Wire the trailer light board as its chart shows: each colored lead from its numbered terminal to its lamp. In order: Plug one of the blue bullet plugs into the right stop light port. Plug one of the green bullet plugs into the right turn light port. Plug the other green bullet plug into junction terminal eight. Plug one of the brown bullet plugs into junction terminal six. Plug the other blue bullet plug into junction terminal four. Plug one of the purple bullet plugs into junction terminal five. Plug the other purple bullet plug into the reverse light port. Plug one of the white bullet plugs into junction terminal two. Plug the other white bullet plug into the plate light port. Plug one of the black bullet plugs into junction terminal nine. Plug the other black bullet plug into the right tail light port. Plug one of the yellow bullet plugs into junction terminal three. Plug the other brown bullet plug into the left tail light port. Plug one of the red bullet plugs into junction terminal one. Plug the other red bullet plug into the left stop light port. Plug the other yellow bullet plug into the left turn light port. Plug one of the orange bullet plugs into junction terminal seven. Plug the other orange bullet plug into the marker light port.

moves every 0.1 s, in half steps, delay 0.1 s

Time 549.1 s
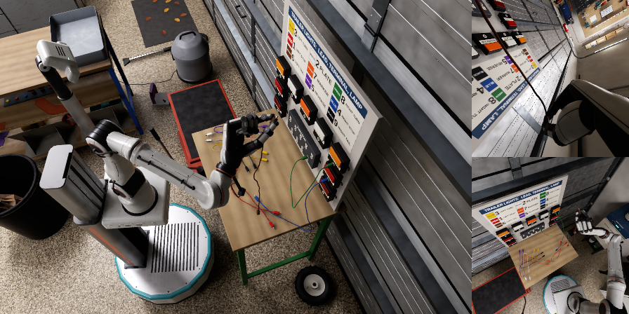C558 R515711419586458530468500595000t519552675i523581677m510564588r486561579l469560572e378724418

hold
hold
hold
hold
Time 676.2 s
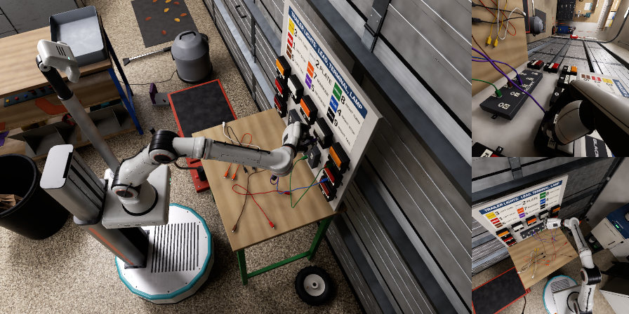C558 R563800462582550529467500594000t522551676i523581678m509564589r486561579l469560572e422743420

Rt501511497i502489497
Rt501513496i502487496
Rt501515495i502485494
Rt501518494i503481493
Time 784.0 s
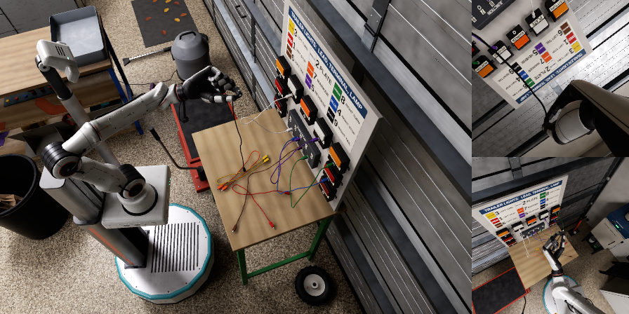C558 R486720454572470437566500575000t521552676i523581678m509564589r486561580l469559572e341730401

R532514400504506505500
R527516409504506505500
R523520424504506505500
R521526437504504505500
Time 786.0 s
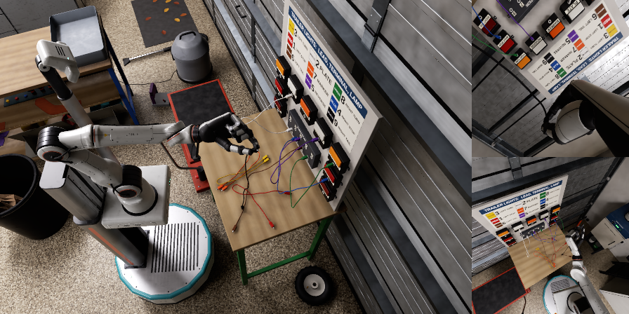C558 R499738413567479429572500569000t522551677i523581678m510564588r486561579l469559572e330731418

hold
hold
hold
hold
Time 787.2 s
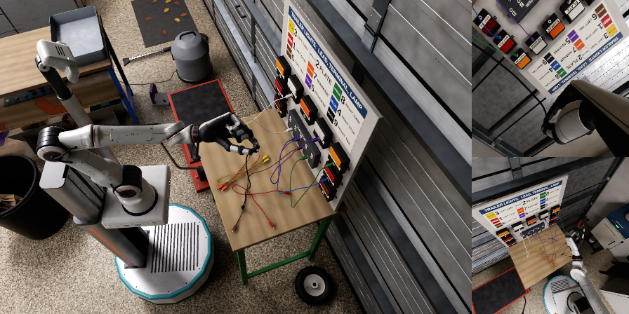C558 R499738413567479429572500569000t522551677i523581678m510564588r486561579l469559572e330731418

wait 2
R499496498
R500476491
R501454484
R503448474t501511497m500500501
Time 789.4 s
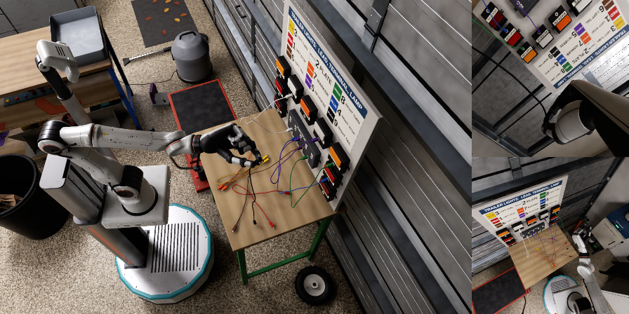C558 R500737400567480428573500568000t522552676i523581678m510564589r486561579l469559572e330731424

hold
hold
hold
hold
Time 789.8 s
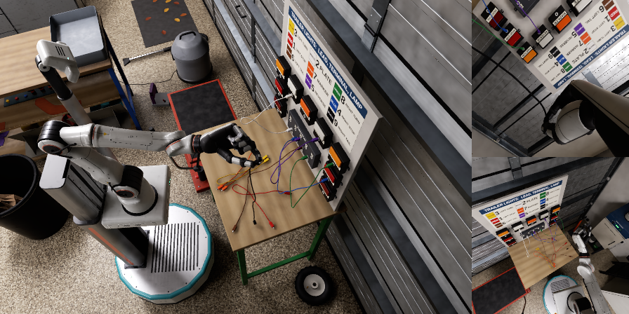C558 R500737400567480428573500568000t522552676i523581678m510564589r486561579l469559572e330731424

hold
hold
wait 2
R494514520
R487530546500498500500
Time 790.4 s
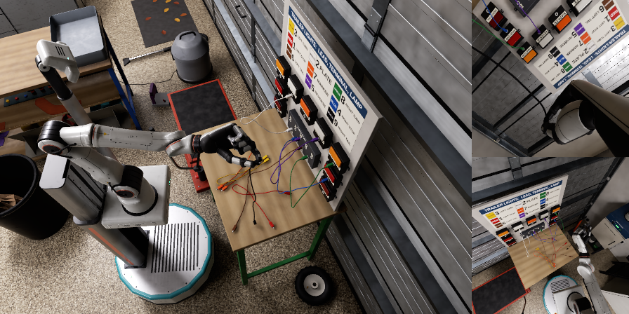C558 R500737400567480428573500568000t522552676i523581678m510564589r486561579l469559572e330731424

R481542567499492503500t501510497i502490497
R478546575499486507500
R476550578497482512500t501512496i502488496
R476552578494478520500t502514495i502486495
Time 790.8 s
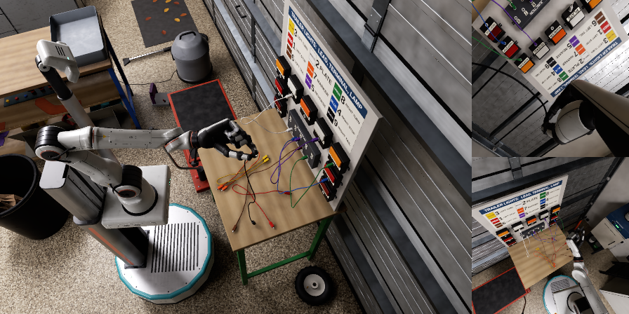C558 R497745414571481432569502572000t522552676i523581678m510564589r486561579l469559572e327732418

R478552573494474525500t501516495i502484494
R480554565492474526500t502518494i503482493
R488562553492476529500t502520493i503480492
R492566539492480530500
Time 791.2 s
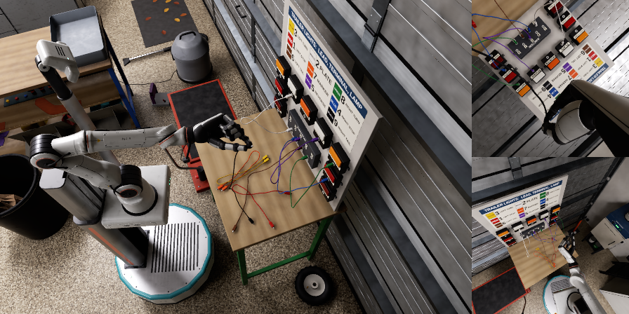C558 R493757431584490446555517582000t522552676i523581678m510564589r486561579l469559572e322736413

R497558521497486526500
R501542506498490519500
R504536498499494516500
R504534498498496514500
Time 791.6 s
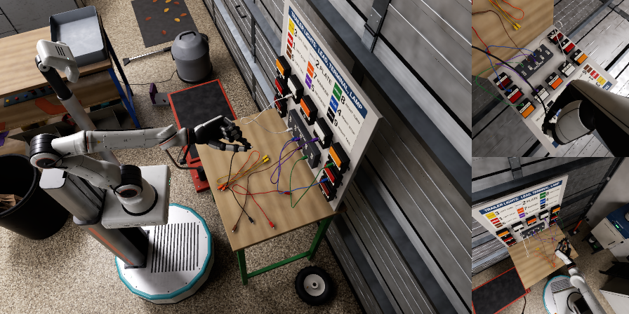C558 R492770437590504456542529586000t522552676i523580678m510564589r486561579l469559572e322735414

R504534498498496514500t501514496i502487496m499501499r499501499
R505538493499494516500t501508498i501492498
R508542489500494518500t501510497i501491497
R510546489500492518500
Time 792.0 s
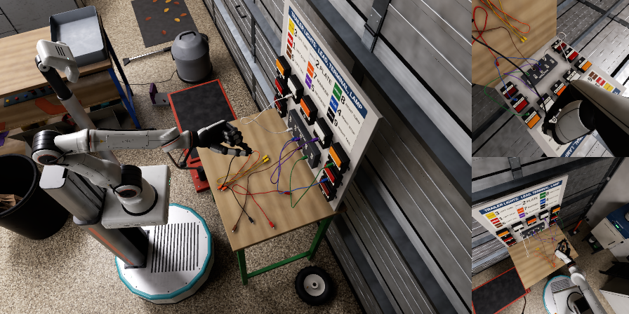C558 R493779437590513459535535587000t521552676i523581678m509564588r485562579l469559572e325734417

R510552489501492520500t501509498
R516566483503492525500t502510497
R526582476506490530500t502512496i502488496m500499501
R534588470509486531500t502514495i502486495
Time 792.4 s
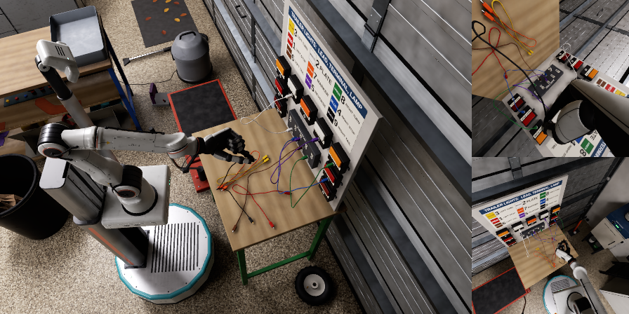C558 R495791434589527464524539589000t521552677i523581678m509565588r485562579l469559572e332730422

R537588467512486530500t502516495i503484495
R540588463518486527500t502518494i503482493
R542588462520486524500t502516495i503484494
R543586464522486518500t502518494i503482493
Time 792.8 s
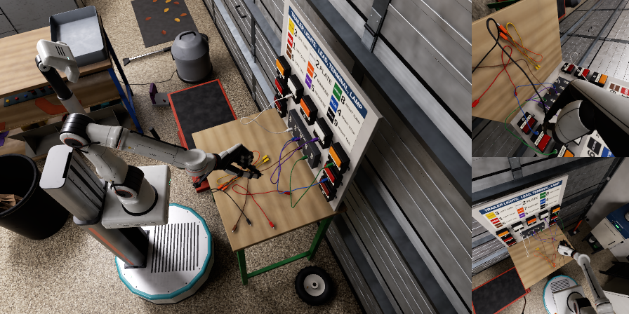C558 R503812428584549477506534594000t522552676i523581678m509564589r485562579l469559572e356724426

R542582468524486513500t502516495i503484494m500501499
R549576478526484508500t501508498i501491498r500500499
R559566489525482501500t501510497i501489497
R566552504523480493500t501513496i501487496
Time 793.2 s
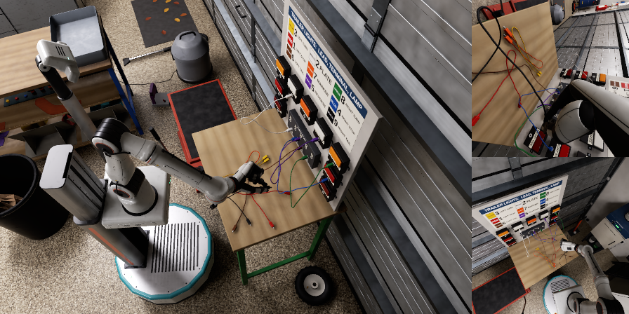C558 R513831423579561497492516598000t522552676i523581678m509564588r485562579l469559572e385726418

R572542516523478487500t501515495i502485494
R580534528519476484500t502517494i503483493m500500501r500499500
R586528536514476482500t502520494i503481493l500500501
R588522544507482483500t502520493i503481493
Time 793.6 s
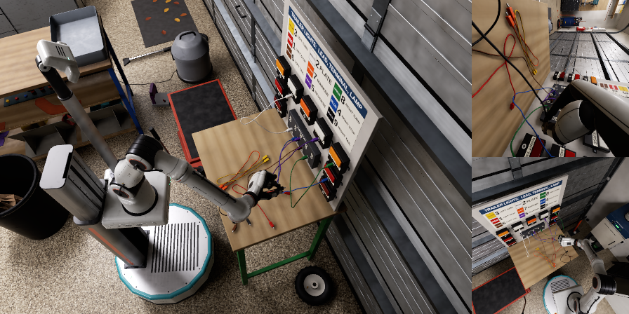C558 R529841427582554520476501597000t522552676i523580678m509565588r485561579l469559572e411737409

R588520549503490488500r500501500
R581516558501496493500i504480492
R569512569
R541500576
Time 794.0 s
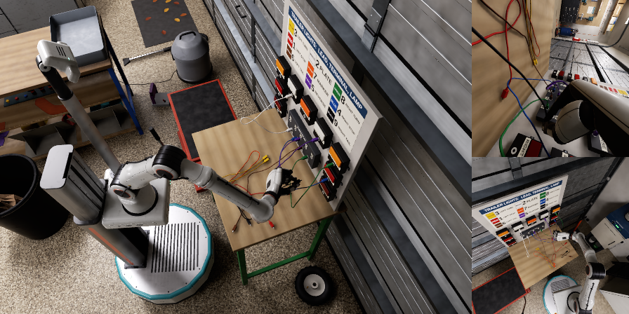C558 R549846438583547530466500594000t521553676i523581678m509564589r486561579l468559572e428750408

R510490580
R491482573
R487482566
R498484552
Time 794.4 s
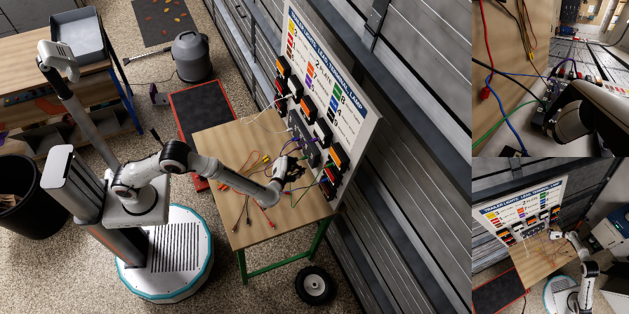C558 R554846454584546530467500594000t521553676i524581678m509565589r486562579l468559572e430751415

R512488534t501514495i501486495l501500500
R515492517t501508497i500491497
Rt501510497i501490497
Rt501509498i501491498
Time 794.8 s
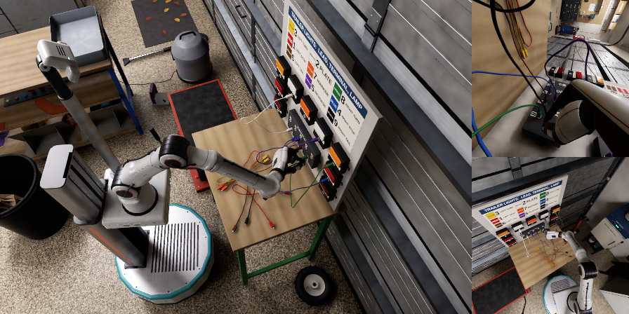C558 R556844462584546529467500594000t521552676i523581678m509565589r486562579l469560572e430751419

Ri501491497
R497498499
hold
hold
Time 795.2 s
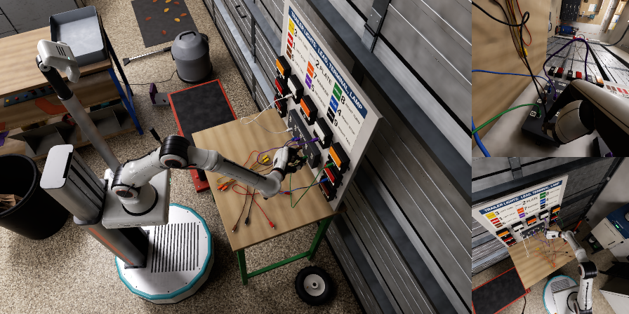C558 R556844462584546529467500594000t521552677i523581678m509565589r486562579l469560572e430751419

R496498502
hold
hold
hold
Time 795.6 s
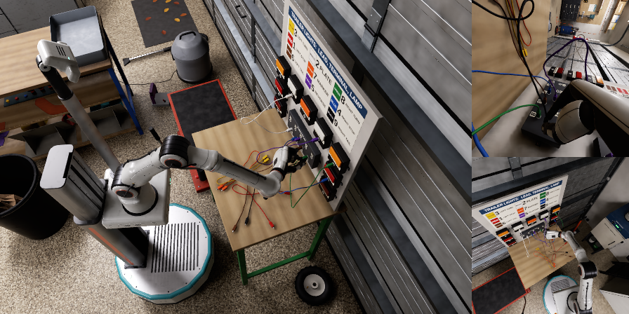C558 R556844463584546530467500594000t521552677i523581678m509565589r486562579l469560572e430751419

hold
R503496501498500505500t501511497i502490497
R509494505497498508500
R512492507497498508500t501513496i502488496
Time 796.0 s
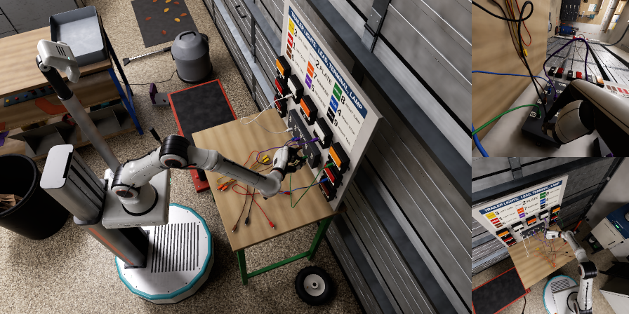C558 R556844463583548529467500594000t521552677i523581678m509565589r486562579l469560572e430751419

R512496506498498510500
R509494505497498508500t501511497i501489497
R509494505496498506500t502512496i502488496
R506494504t501511497
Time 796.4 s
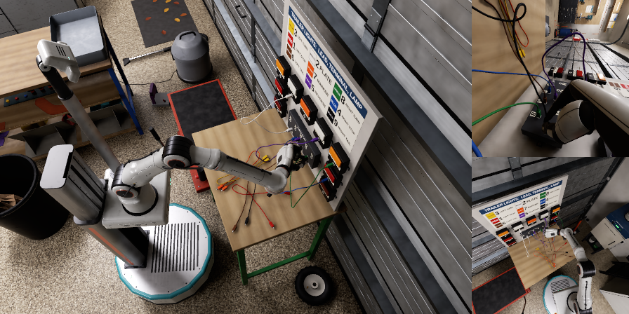C558 R559844464579553530465500594000t521552676i523581678m509565589r486562579l469560572e432753420

R505498502
R505498502
R505498502i501489497
R505498502
